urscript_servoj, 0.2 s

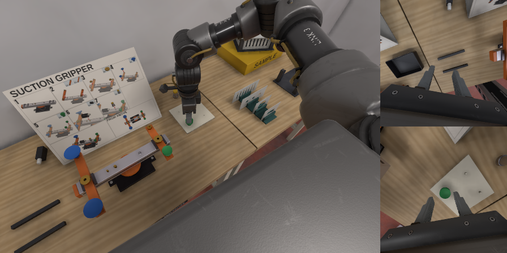R joints 94 32 -118 102 -64 -2 93, 504 -255 937, -1 0 -100, 91 -42 -1, 48. L joints 118 51 -128 116 -69 8 -58, 461 380 1057, 0 0 -100, -47 -88 0, 43. Torso joints 834. Base. Head -30 56. Camera 112 -36 1518, 48 -28 -83, -50 -86 0
servoj([1.6327, 0.5664, -2.0550, 1.7756, -1.1177, -0.0298, 1.6173]) # right
rq_move(144) # right
servoj([2.0521, 0.8973, -2.2332, 2.0198, -1.1994, 0.1450, -1.0059]) # left
rq_move(154) # left
set_torso([0.834])
set_base([0.000, 0.000, 0.0000])
set_head([-0.5268, 0.9768])

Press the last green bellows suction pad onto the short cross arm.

servoj([1.6239, 0.5710, -2.0599, 1.7530, -1.1085, -0.0358, 1.5924]) # right
servoj([2.0521, 0.8985, -2.2338, 2.0198, -1.1995, 0.1449, -1.0072]) # left
set_base([0.000, 0.000, -0.0004])
set_head([-0.5248, 0.9762])
